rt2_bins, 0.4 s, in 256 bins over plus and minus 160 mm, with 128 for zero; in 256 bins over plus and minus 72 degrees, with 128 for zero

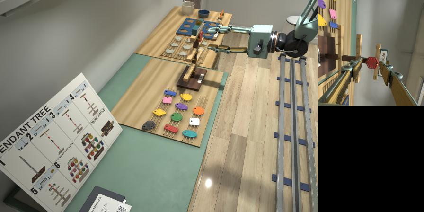R 834 -355 1118, 98 14 -16, 16 -3 99, 64. Base. Camera 479 644 1656, 40 -61 -68, -84 -55 0

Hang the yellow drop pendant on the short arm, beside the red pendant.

0 109 154 127 131 157 136 156 128 128 128
